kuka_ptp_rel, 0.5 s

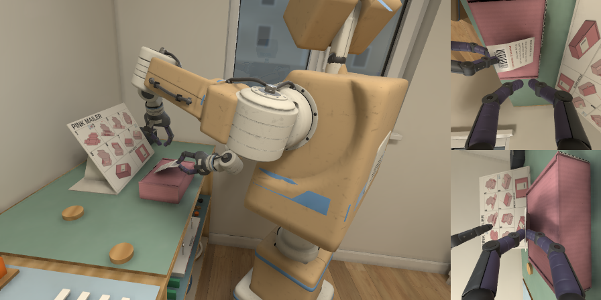R joints 75 -8 -122 86 -9 -82 -54, 496 46 128, 94 17 -31, -29 -10 -95, 0, tips 0 -7 145, 0 4 146. L joints 101 2 -106 45 -63 23 -8, 566 77 202, 20 -31 -93, 84 54 0, 7, tips 0 12 146, 0 -12 146. Torso joints 558. Base. Camera -145 577 530, 58 -73 -37, -76 -64 8

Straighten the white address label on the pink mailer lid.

R: PTP_REL {A1 -0.17, A2 -0.24, A3 -0.20, A4 -0.34, A5 0.06, A6 0.05, A7 0.09}
L: PTP_REL {A1 -4.75, A2 8.23, A3 5.87, A4 10.51, A5 5.03, A6 -7.89, A7 0.89}
L: GRIP(6.9)
